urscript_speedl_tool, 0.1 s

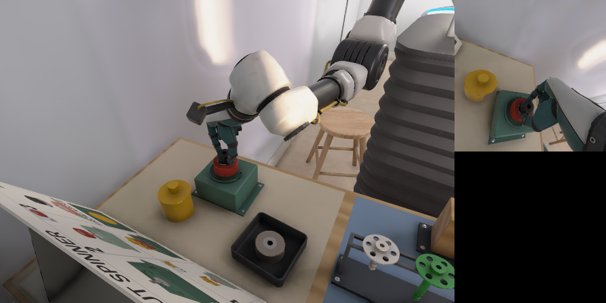R -34 370 471, 1 100 -1, -54 1 84, 18, tips 15 24 124, 16 69 126, 6 45 63, -10 42 56, -22 42 51. Base. Camera 486, -5 61 79, 100 8 0

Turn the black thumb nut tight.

speedl(in_tool([0.000, 0.000, 0.000, -0.01, 0.01, -1.93]), a=5)
rq_move(188)
set_thumb([-0.001, 0.011, -0.001])
set_index([0.000, 0.000, 0.000])
set_middle([0.000, 0.000, 0.026])
set_ring([0.000, 0.000, 0.015])
set_little([0.000, -0.001, 0.016])
set_base([0.000, 0.000, 0.00])
